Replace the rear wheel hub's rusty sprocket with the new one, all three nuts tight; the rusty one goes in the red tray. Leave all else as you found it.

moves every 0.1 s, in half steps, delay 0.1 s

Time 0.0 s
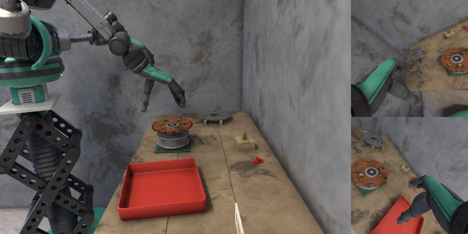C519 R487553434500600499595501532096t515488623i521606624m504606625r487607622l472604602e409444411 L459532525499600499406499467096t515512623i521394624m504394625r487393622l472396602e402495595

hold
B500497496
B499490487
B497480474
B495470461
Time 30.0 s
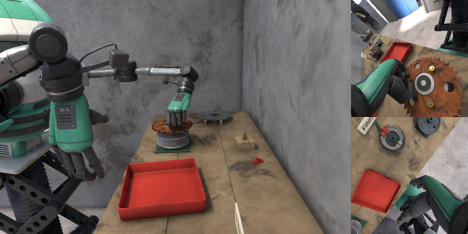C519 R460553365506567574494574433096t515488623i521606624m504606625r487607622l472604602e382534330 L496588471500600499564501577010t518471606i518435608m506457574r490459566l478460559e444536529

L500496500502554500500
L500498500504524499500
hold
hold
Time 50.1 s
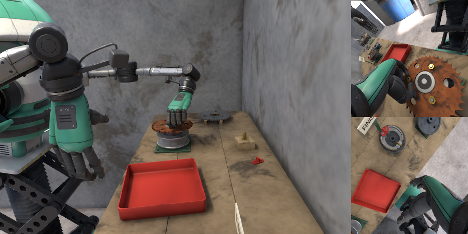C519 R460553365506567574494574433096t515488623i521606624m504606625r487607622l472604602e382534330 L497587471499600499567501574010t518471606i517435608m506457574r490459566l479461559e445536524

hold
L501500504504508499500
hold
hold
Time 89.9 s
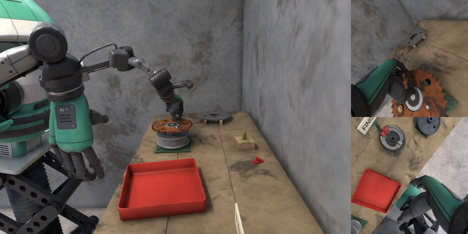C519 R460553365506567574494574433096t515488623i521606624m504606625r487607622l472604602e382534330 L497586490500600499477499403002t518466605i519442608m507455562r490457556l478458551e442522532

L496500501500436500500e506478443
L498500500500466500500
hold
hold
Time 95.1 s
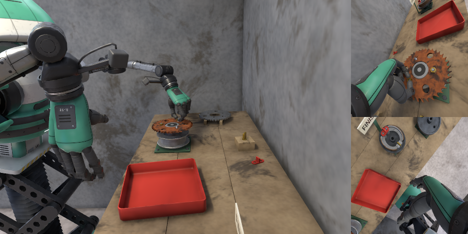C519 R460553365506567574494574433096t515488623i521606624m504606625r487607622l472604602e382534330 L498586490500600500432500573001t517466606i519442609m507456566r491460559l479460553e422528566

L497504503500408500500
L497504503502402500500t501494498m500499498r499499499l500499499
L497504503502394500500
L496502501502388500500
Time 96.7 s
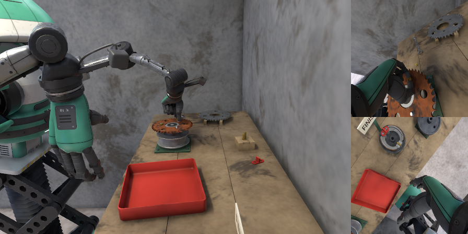C519 R460553365506567574494574433096t515488623i521606624m504606625r487607622l472604602e382535330 L497586490500600500525500403002t518466606i519442608m507455563r490458556l478459551e444518520

hold
Lt500496498i501507496r500499499
L498500500500508500500t500499500i500502499r500499500
L498500500500526500500t500501500i500499500r500501500
L498500502500550502500t500502500r500501500e489476525
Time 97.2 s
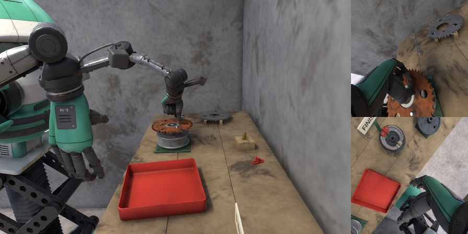C519 R460553365506567574494574433096t515488623i521606624m504606625r487607622l472604602e382535330 L497586490501600500518500402003t519466606i519442608m507455563r490458556l478459551e443517522

L501500504502580502500t500503500i500498500
L501500504502606500500t500503500i500497500
L500502502500620500500t500504500i500495500e465470583
L500500502500622500500
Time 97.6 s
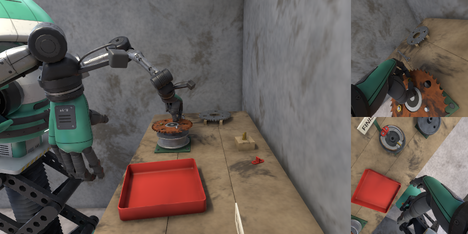C519 R460553365506567574494574433096t515488623i521606624m504606625r487607622l472604602e382534330 L497587490500600500453500412009t519470606i519438608m507455563r490458556l478459551e438511534

L500500502500622500500t499501501i499497500m500501504r500500503l500501502e451486595
L500498502500622500500m500501506r500501504l500502505
L500498500500622500500t499499500m500500506r500499505l500501504
L500500500500620500500m499500506r500501505e448524581
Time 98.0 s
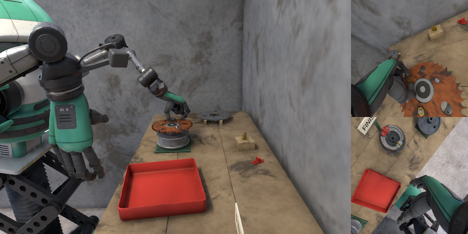C519 R460553365506567574494574433096t515488623i521606624m504606625r487607622l472604602e382535330 L497587490499600501402500478011t518471607i518435608m507456568r490459560l478460555e428511553

L502500502498608500500i500500499m499501505r500501505l500500502
L504498501498596500500m500501504
L504500501498586500500m500500502
L504498499498582498500m500500501r500500501l501500502
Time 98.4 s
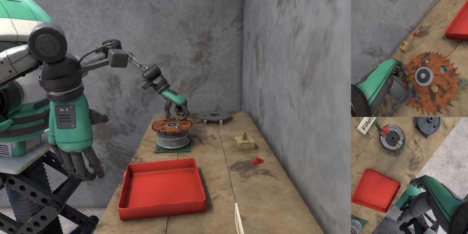C519 R460553365506567574494574433096t515488623i521606624m504606625r487607622l472604602e381534330 L498587490500600501412499547010t517471606i518435608m506457573r490460565l478460557e422516562

L504498499498580498500e499552515
L502498500498582500500e510574508
L500500500500588500500l500500501
L500500500500598500500l500501501
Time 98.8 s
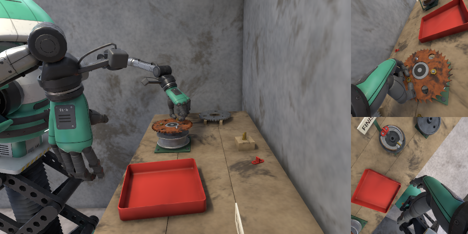C519 R460553365506567574494574433096t515488623i521606624m504606625r487607622l472604602e382535330 L498587490500600501451499587010t517471606i518435608m506457574r490460566l479460559e424528564

L502498498500608500500
L500500498500618500500
L500500498500622500500
L500500498500622500500
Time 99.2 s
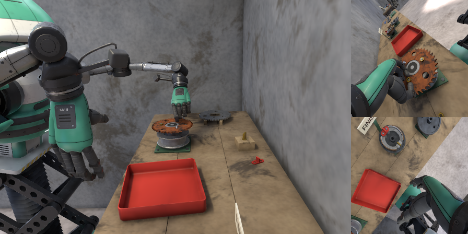C519 R460553365506567574494574433096t515488623i521606624m504606625r487607622l472604602e382534330 L498587490500600500527500596010t517471606i518435608m506457574r490460566l479461560e435534550

L500498498502610500500e555500386
L498498498502592500500
L500496500504558499500
L498498500504526499500
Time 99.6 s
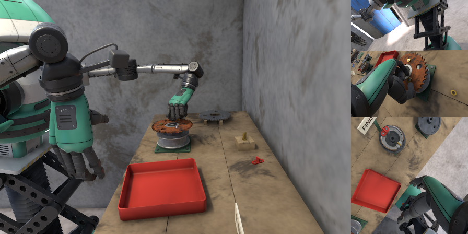C519 R460553365506567574494574433096t515488623i521606624m504606625r487607622l472604602e382535330 L498587489499600499579501562010t517471606i518435608m506457574r490460566l479461560e443535531

L500498502
L500500502
hold
L500500500500496500500t500496500i500504500
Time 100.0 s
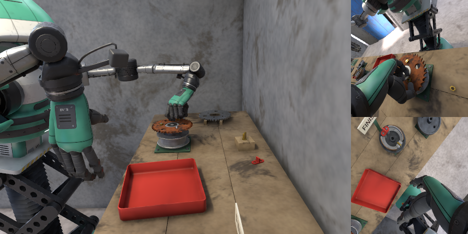C519 R460553365506567574494574433096t515488623i521606624m504606625r487607622l472604602e382535330 L498587490500600500580500559010t517471606i518435608m506457574r490460566l479461560e444534530

L500502500500488500500t500495500i500505500
L500504502500482500500
L500502500500486500500i501505500
L500500500500490500500t500503500i501505500
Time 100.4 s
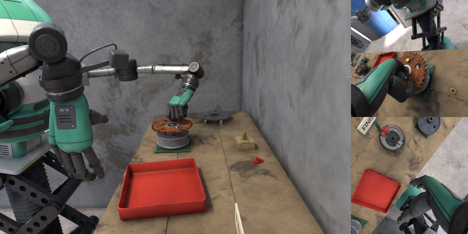C519 R460553365506567574494574433096t515488623i521606624m504606625r487607622l472604602e382535330 L498587490500600500575500567003t517466606i518440608m506457574r490460566l479461560e443535533

L498500500500490500500t500503500i500501500
L498500500500480500500t500499499i500501499
L500500502500460498500t500496498i500503497m500500497r500500498l500499498e484494547
L500500502500434500500t501494498i501505497r500500497l501500497
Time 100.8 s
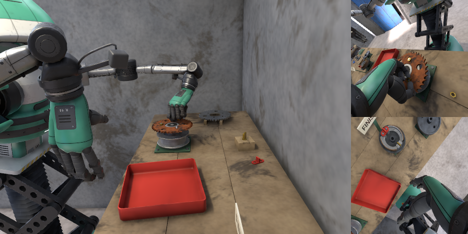C519 R460553365506567574494574433096t515488623i521606624m504606625r487607622l472604602e382534330 L498588489500600501564500577003t517467606i518442607m506457573r490460565l479461559e441535538

L500500502498408500500m500500497l501499497
L498500502498392500500t501495499i501506498m500500497r500500497l501499497e442492601
L498498502498384498500t501495498m500500497r500500497
L498500502498386498500m500500497l500500498
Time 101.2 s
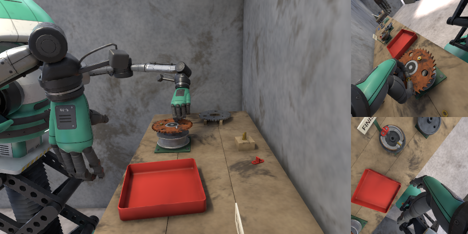C519 R460553365506567574494574433096t515488623i521606624m504606625r487607622l472604602e382535330 L498587490500600501499499600001t517466606i519442607m506457569r490460561l479460555e431533556

L498500502498394498500m500500497r500500497l500500498e445474559
L498500502498404500500
L498500502498410500500m500500497r500499497l500499498
L498502502500412500500
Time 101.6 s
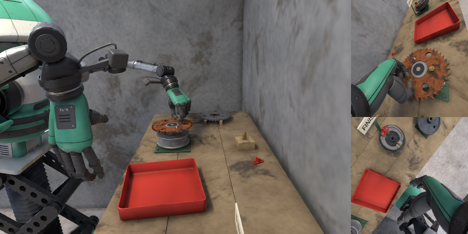C519 R460553365506567574494574433096t515488623i521606624m504606625r487607622l472604602e382535330 L498587490499600500435500576001t517465605i518442608m506456566r491460558l479460553e422528565

L498502502502412500500
L498502502502406500500t501496499m500499498r499499499l500499499
L498502502502400498500
L499502504502394498500
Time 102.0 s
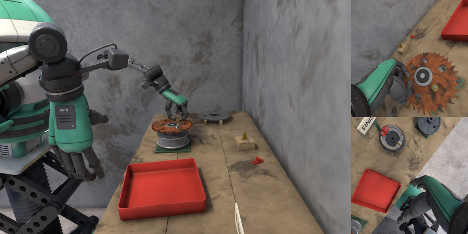C519 R460553365506567574494574433096t515488623i521606624m504606625r487607622l472604602e382535330 L498587489499600499405499531001t518465605i518442608m506456563r490459557l478458552e422525564

L499500506502386500500r500499499l500500499e550484440
L499500506502382500500t500498499m500499500
L497500505502380500500r500498499e560492411
L497500505502382500500
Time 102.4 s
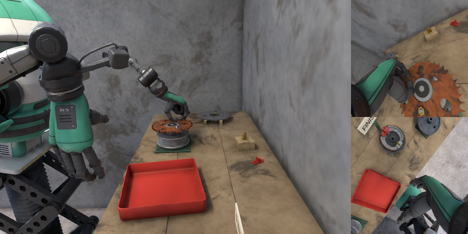C519 R460553365506567574494574433096t515488623i521606624m504606625r487607622l472604602e382534330 L498587489500600499416499446001t519465605i519443607m506455563r490458556l478458551e434522549

L495498505502382500500e549504405
L495498503502382502500e540504405
L492500502502382502500e531482399
L492500502502382502500e520468397
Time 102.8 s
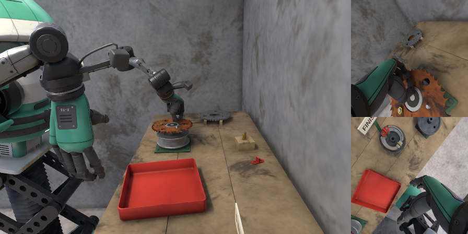C519 R460553365506567574494574433096t515488623i521606624m504606625r487607622l472604602e382534330 L498587490500600499482499402001t519465606i519444607m506455563r490457556l478458551e442522531

L494496501502380500500e514478405
L496496499500392500500
L496498499500412500500
L496496499498442500500t499494498i501506498e507520474
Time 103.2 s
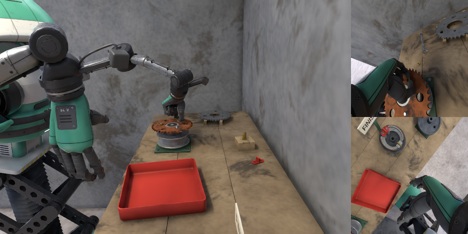C519 R460553365506567574494574433096t515488623i521606624m504606625r487607622l472604602e382534330 L498587490501600500553500415001t519466606i519444607m506455563r490457556l478458551e445522516

L496494499500472500500
L495488497
L495486497
L497482497t500493497i501505497
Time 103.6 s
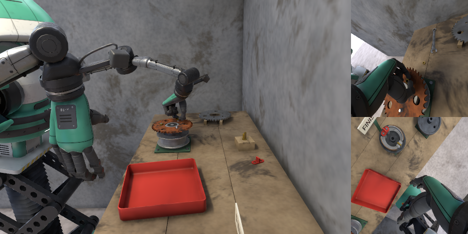C519 R460553365506567574494574433096t515488623i521606624m504606625r487607622l472604602e382534330 L497586490501600500563500422000t518462605i520449606m506455563r490457556l478458551e445522515

L500482500t500496499i500503499
L500486500t500496499
Lt500498502i500500502m500502512r500503510l501503509
Lt500497502
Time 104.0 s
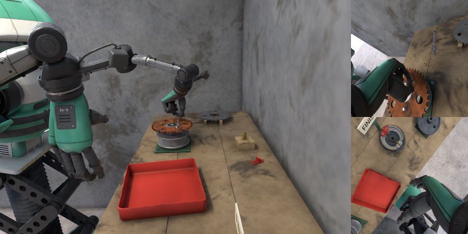C519 R460553365506567574494574433096t515488623i521606624m504606625r487607622l472604602e382534330 L497583490501600500563500422000t518460605i519449607m506456565r490458558l478459552e445521515

Lt500499501i500499501
L500498500t500501500m500500502r500500502l500500502
L500496500t500505500i499496500r500500501
Lt500509501i499490500
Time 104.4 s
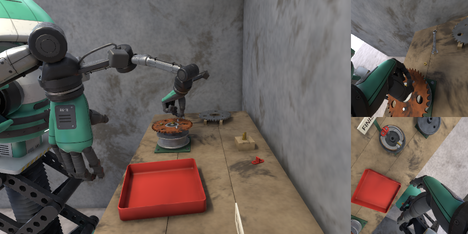C519 R460553365506567574494574433096t515488623i521606624m504606625r487607622l472604602e382534330 L497583490500600500562500422000t517461607i519447608m506457574r490460565l479461559e445521514

L498496500t500510501i498488500
hold
Lt500504500m500499500
L500498500500504500500t500502499
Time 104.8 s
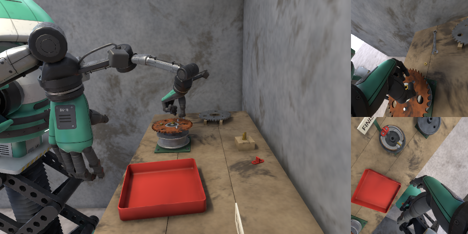C519 R460553365506567574494574433096t515488623i521606624m504606625r487607622l472604602e382534330 L497583490500600500562500422010t517471608i517435608m506457574r490460566l479461559e445521515

L500500500500514500500
L500502500500536500500t500500499e494476510
L498504500500574500500e486448521
L498502502502604502500
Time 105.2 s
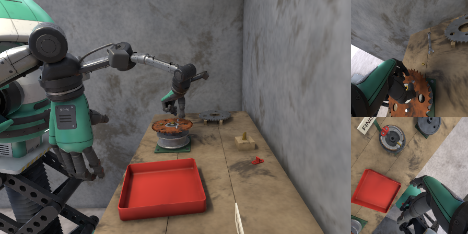C519 R460553365506567574494574433096t515488623i521606624m504606625r487607622l472604602e382534330 L497583489501600500540500408011t517472607i517434608m506456574r490460566l479461559e443516517

L497502505502618502500
L501502504500620502500
L500504502500620500500
L500504500500618500500
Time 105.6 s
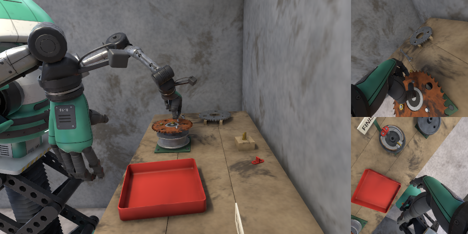C519 R460553365506567574494574433096t515488623i521606624m504606625r487607622l472604602e382535330 L498584490500600500468500405011t517471607i517434608m506456574r490460566l479461559e440509527

L498504500500618500500e455486594
L500504500500620502500
L500504500500620500500
L500506500500618500500e450544597
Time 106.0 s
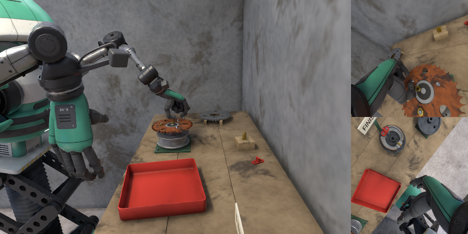C519 R460553365506567574494574433096t515488623i521606624m504606625r487607622l472604602e382534330 L498584490500600500405500470011t517471607i517434608m506456574r490460566l479461559e429508550

L500504500498610500500e455552582
L502504502498602500500
L502502502498594500500
L502500502498586500500
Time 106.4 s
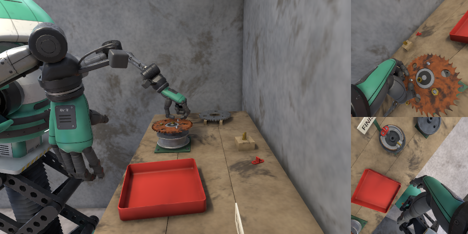C519 R460553365506567574494574433096t515488623i521606624m504606625r487607622l472604602e382534330 L498585490500600501409500542011t517471607i517434608m506456574r490460566l479461559e422517563

L502502500498584500500
L502502498498584500500e509552504
L503502497500588500500e521572493
L502502500500588500500e529578481
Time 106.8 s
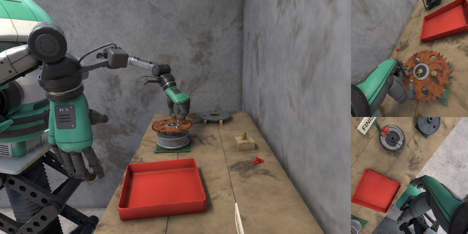C519 R460553365506567574494574433096t515488623i521606624m504606625r487607622l472604602e382534330 L498585490500600501447499585011t517471607i517434608m506456574r490460566l479461559e423527564

L500504500498582500500
L498502500498564500500
L500500498500536498500
hold
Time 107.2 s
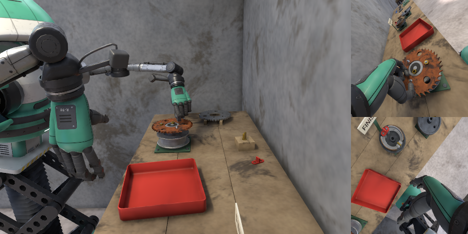C519 R460553365506567574494574433096t515488623i521606624m504606625r487607622l472604602e381534330 L498586490500600500489500599011t517471607i517434608m506456574r490460566l479461559e429534559

hold
L500498502500500500500
hold
hold
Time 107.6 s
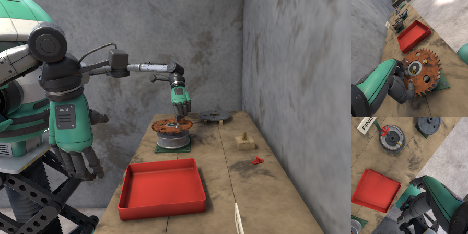C519 R460553365506567574494574433096t515488623i521606624m504606625r487607622l472604602e381534330 L498586490500600500490500600011t517471607i517434608m506456574r490460566l479461559e429534558

hold
L498488498500494500500
L495480495500484500500
L489482486500456500500
L481494480500430500500
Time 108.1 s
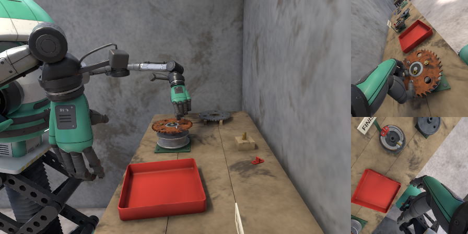C519 R460553365506567574494574433096t515488623i521606624m504606625r487607622l472604602e381534330 L498584489500600500485500599011t517471607i517434608m506456574r490460566l479461559e428534559

L477500478500424500500
L480502482498434500500
L489508488498458500500
L497514495
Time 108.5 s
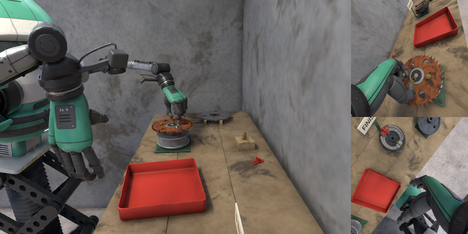C519 R460553365506567574494574433096t515488623i521606624m504606625r487607622l472604602e381534330 L494584485501600500439500579011t517471607i517434608m506456574r490460566l479461559e422530565

L500512498
hold
hold
L498500500
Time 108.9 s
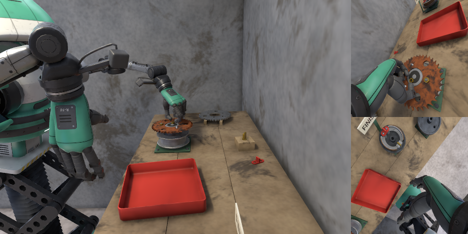C519 R460553365506567574494574433096t515488623i521606624m504606625r487607622l472604602e381534330 L494586485500600500436500577011t517471607i517434608m506456574r490460566l479461559e422530565

hold
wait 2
L500506500
L500512500e503498497
L500512500e503498497
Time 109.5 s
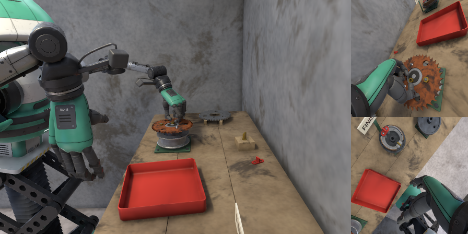C519 R460553365506567574494574433096t515488623i521606624m504606625r487607622l472604602e382534330 L494587485500600500436500577011t517471607i517434608m506456574r490460566l479461559e422531565

Le500496500
hold
hold
hold
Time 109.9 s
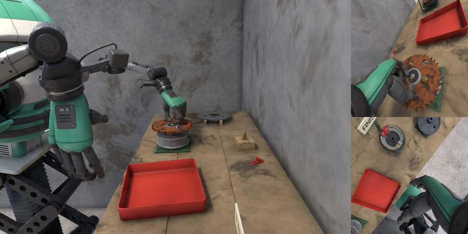C519 R460553365506567574494574433096t515488623i521606624m504606625r487607622l472604602e382534330 L494588485500600500436500577011t517471606i517434608m506456574r490460566l479461559e422530565

L500500500
L502502500
L502502502
hold
L500502502i500501500
hold
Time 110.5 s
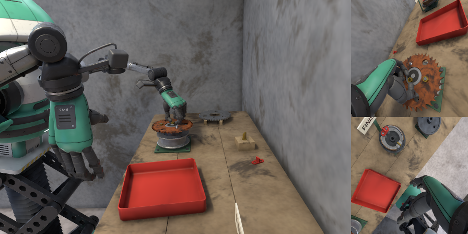C519 R460553365506567574494574433096t515488623i521606624m504606625r487607622l472604602e382534330 L494588485500600500436500577010t518471606i517435608m506456574r490460566l479461559e422530565

hold
L500502500
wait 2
Lt500495500i501505500
hold
Li501505500
Li500505500
L500502500t500499500i500505500
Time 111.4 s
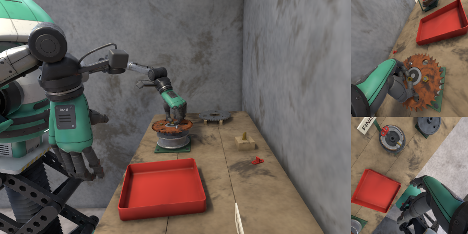C519 R460553365506567574494574433096t515488623i521606624m504606625r487607622l472604602e382534330 L494588485500600500436500577004t518467606i518440608m506456574r490460566l479461559e422530565

Lt500502500i500501500
Lt500499498i500502498m500500498r500500498l500499498
Lm500500497r500500497l501500497
Lt500496499i500503499m500500497l501499497
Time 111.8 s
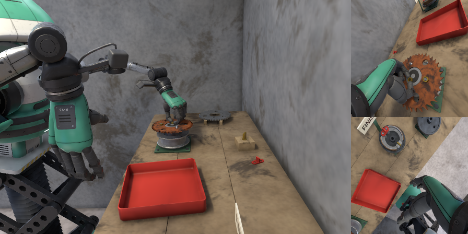C519 R460553365506567574494574433096t515488623i521606624m504606625r487607622l472604602e382534330 L494588485500600500436500577003t518467606i518442607m506456573r490460565l478461558e422530565

Lm500500497r500500497l501499497
Lm500500497r500500497
Li501504499m500500497l500500498
Lm500500497r500500497l500500498
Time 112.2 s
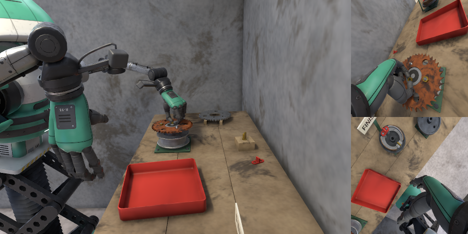C519 R460553365506567574494574433096t515488623i521606624m504606625r487607622l472604602e382534330 L494588485500600500436501577002t517466606i518442607m507456569r490460561l479460555e422530565

Lm500500497
hold
Lm500499498r500499499l500499499
hold
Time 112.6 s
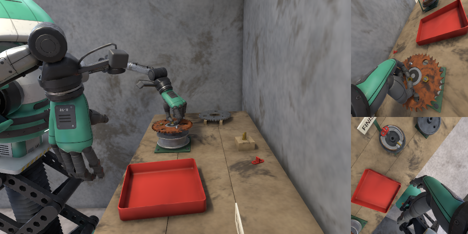C519 R460553365506567574494574433096t515488623i521606624m504606625r487607622l472604602e382534330 L494588485500600500436501577002t517466606i519442608m507455565r490459559l479459553e422530565

hold
L498498500r500499499
L498496500
L500492500
L500488500
L500486500
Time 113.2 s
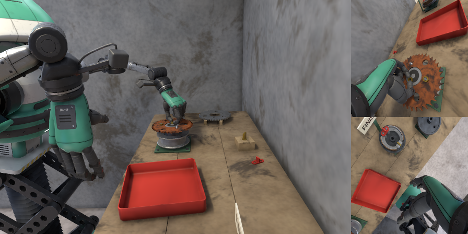C519 R460553365506567574494574433096t515488623i521606624m504606625r487607622l472604602e382534330 L494587485500600500436500577002t517466606i519442608m507455565r490458558l478459552e422530565

L500490500
L500494500
hold
hold
